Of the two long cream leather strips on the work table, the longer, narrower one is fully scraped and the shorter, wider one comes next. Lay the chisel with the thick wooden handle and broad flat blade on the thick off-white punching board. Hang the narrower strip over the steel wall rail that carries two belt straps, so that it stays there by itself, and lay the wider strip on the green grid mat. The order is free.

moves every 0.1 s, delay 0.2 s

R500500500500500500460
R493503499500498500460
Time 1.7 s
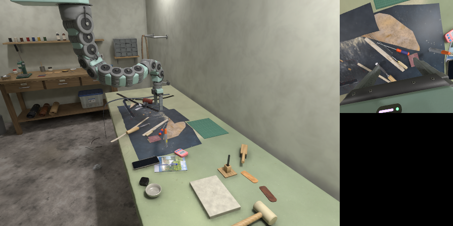C524 R476638598500600500536500407110e449563551

R483506496500496500460e491512492
R471510493500494500500e485516487
R462512492500491500460
R455515490500489501460
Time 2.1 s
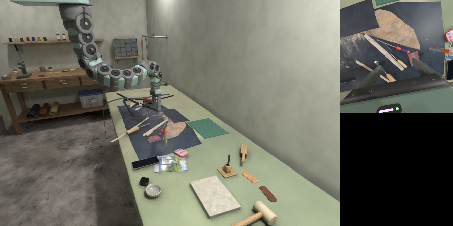C524 R471640597500600500540500408096e448565549

R451517489500488501465
R450517489500488501500
R449518489500488501500e476508482
R450517489500488501500e477506483
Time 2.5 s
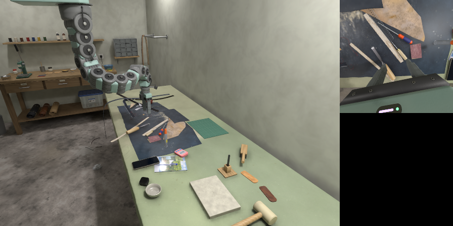C524 R452646593501600500555499416060e438571541

R450517488500488501500e476507485
R453516490500489501500e476508487
R456516490500490501500e474513489
R465512493500491501500e476513491
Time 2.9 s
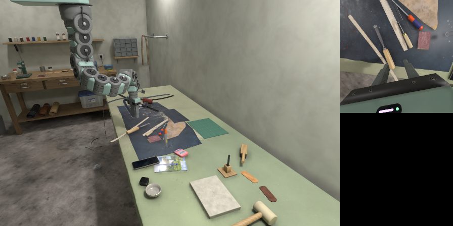C524 R430653588501600500569499428048e427574534

R474508494500494501500
R487504497500497500500
hold
R499501500
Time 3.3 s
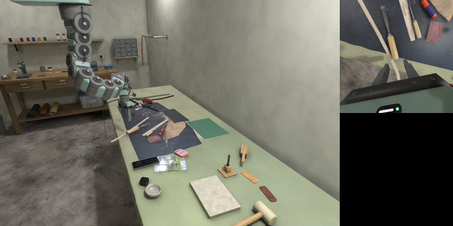C524 R416658585500600500577500436048e418579530

R500500500500500501500
hold
hold
R502504503502500499500
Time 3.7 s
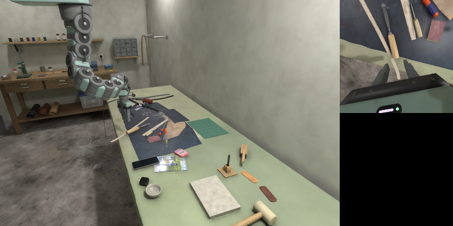C524 R416658584500600500577500436048e417579530

R505510506504500497500
R508516510507500494500e493507493
R512521515510500491500e487513490
R513525517512500490500e488515489
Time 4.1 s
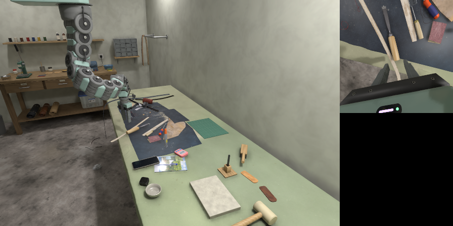C524 R417661586503600504577500436048e417580529

R515526519513499489500
R516526518513500489500
R513526517512500491500
R510526511509500493500
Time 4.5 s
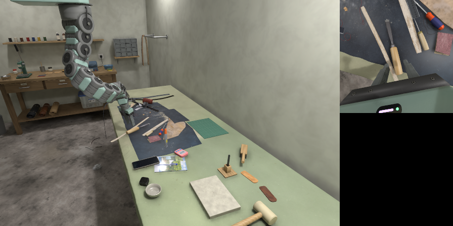C524 R423672594517596520577499436048e413586526

R507523510506499495500
R504521506504499497500
R502517504
R501512501
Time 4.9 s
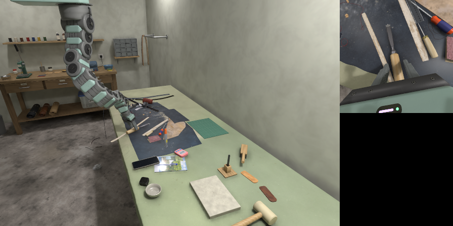C524 R427683598525592530577500437048e410595524

hold
hold
R500500501500500500460
R500500501500500500460
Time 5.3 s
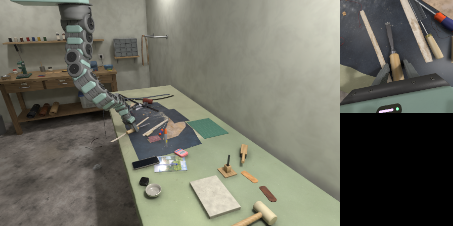C524 R427687599526591531578500437048e408598525

R500500500500500500460
hold
R500500500500500500460
R500500500500500500463
hold
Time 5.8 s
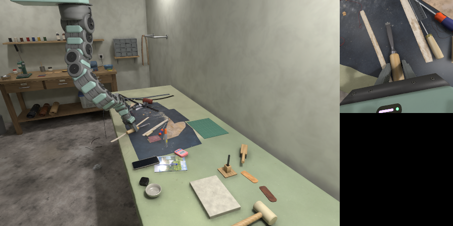C524 R427688599526591531578500437033e408598525

hold
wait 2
R501488501
R501475501e508485497
R502463500500501500500e510476495
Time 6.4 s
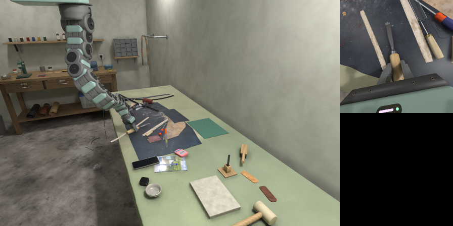C524 R427687599526591531578500437030e408598525

R504455497e508470493
R510457491500502500500e506468489
R516465487501504500500e504470486
R521472481500505500500e499476484
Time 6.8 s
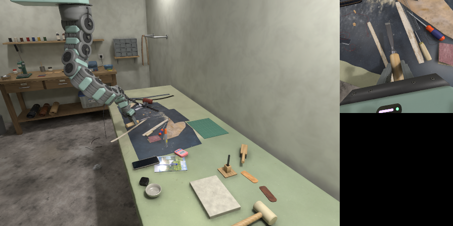C524 R428670598526591531577500436030e411589523

R527478476500506500500e489487480
R531482472500507500500e481498480
R535484468500509499500e477505483
R539485466500510499500e476510488
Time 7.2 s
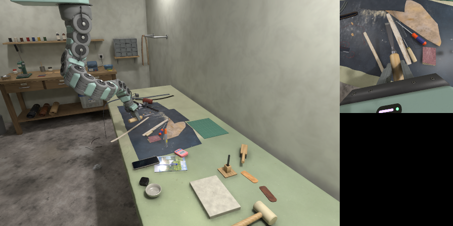C524 R438658590527592529572501430030e411578516

R542485464500510499500e480513495
R543484464500510499500e491507496
R542484464500510499500
R541484463499510499500
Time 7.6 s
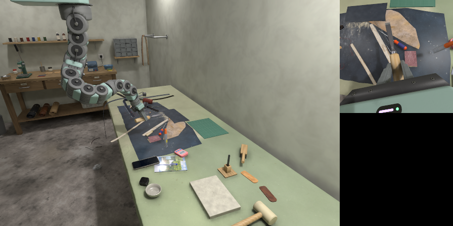C524 R455652575531592525561501421030e402582511

R540485462500510499500
R537486461500510500500
R534487458500511499500
R531488455500512499500e509492485
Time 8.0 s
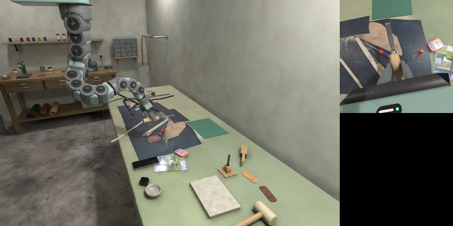C524 R472645559535592520549501413030e405580507

R525492450499512500500e507491483
R523493447499513500500e503493484
R516497447500514500500e498495484
R512498446500514499500e496495483
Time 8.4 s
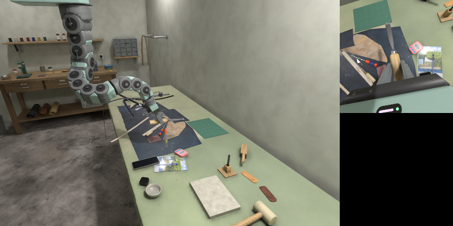C524 R485641538538592514533500406030e410577501

R510498444499514499500
R509499443499514499500
R508500444499514499500
R508500444499514500500e500502490
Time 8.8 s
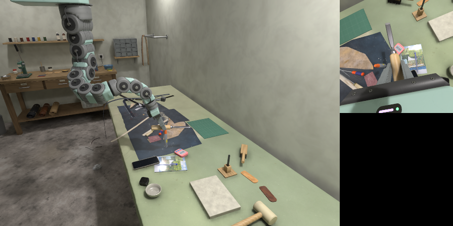C524 R491640514540592506513501401030e409575493

R508500444499514500500e503505492
R509499444500513499500
R508499444500513499500
R507500443499514500500
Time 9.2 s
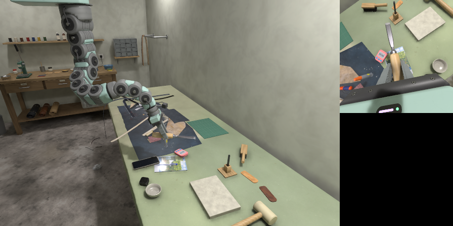C524 R494640490540592497492501400030e409576488

R508499444499514500500
R508498444499514500500
R507499443498514500500
R508499444498514499500
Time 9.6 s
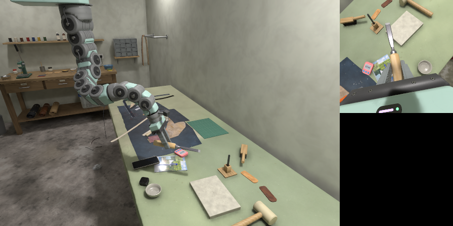C524 R497640466539592490472501404030e414574483

R509498443499514499500
R507499443499514500500
R508498447498513500500
R507498452498512500500
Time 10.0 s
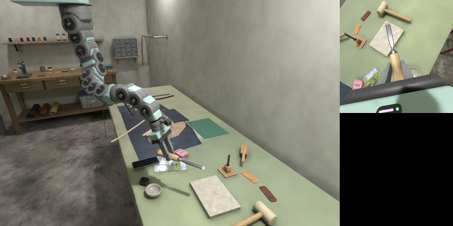C524 R501640441536592482453501412030e422572478

R505499462499510500500
R504500474499507500500
R502500487
hold
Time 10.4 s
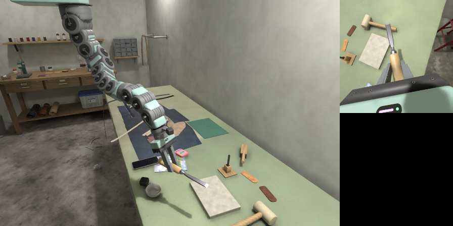C524 R503640422532592477439501421030e436566476

hold
hold
hold
hold
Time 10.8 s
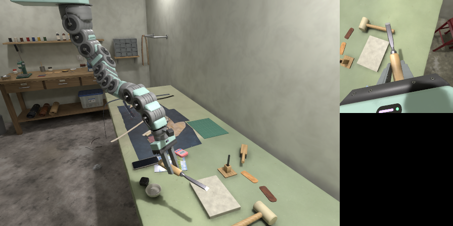C524 R503640420532591475438500422030e439565476

B502500500
B512500500
B526501500
B540501500
B550501501
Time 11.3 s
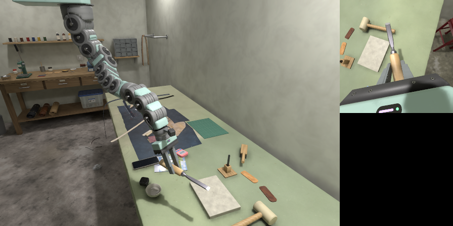C524 R506640421532591475438500421030e441565476

R502499500 B555501501
B556501500
B553501500
B545501500
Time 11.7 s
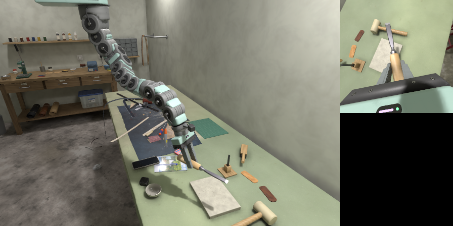C524 R528640430532591475438500421030e461565485

B532501500
B517500500
hold
hold
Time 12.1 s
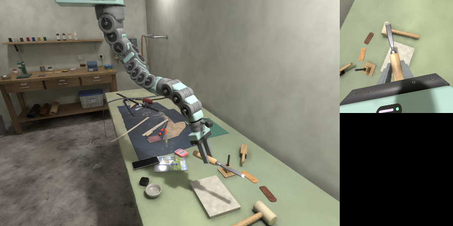C524 R545640437532591475438500421030e480565493

hold
hold
hold
R500500500
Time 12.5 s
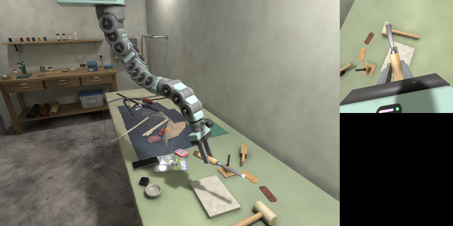C524 R544640437532591475438500421030e480565493

R500504500e500504500
R500511500e500512500
R500519500e499520500
R500524500e500524500
R501526500e501524500
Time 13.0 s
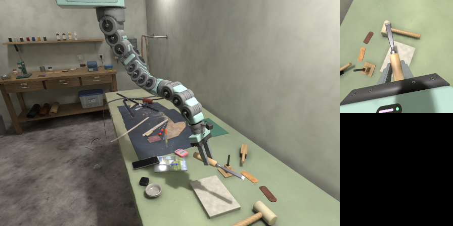C524 R544644437532591475438500421030e481567493

R500522500e500521500
R500518499e499519500
R500516499e499519499
R501510500e498516499
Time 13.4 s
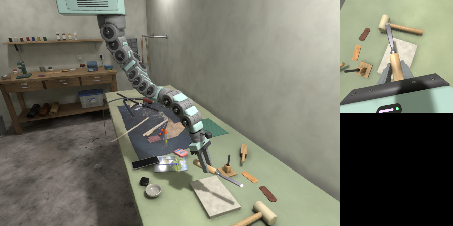C524 R544654437532592475438500421030e481577493

Re499507499
hold
hold
hold
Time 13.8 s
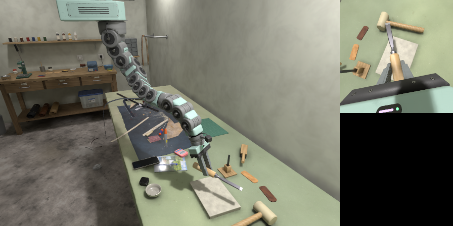C524 R544658437532591475438500421030e480583493

hold
R499509500
R498519501
R498528502
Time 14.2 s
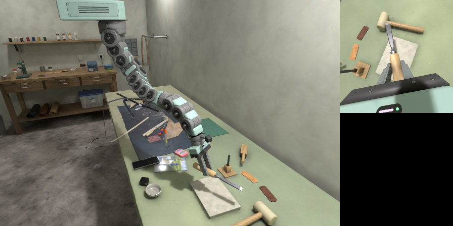C524 R544658437532591475438500421030e481582493

R498533501499501499500
R497534501
R497530501499501500500
R497524501
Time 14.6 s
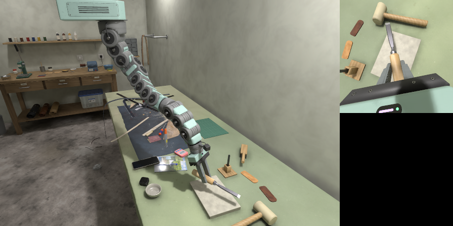C524 R543671438532591475438501422030e483587495

R500516500
R499513500
R501509499
R499506500
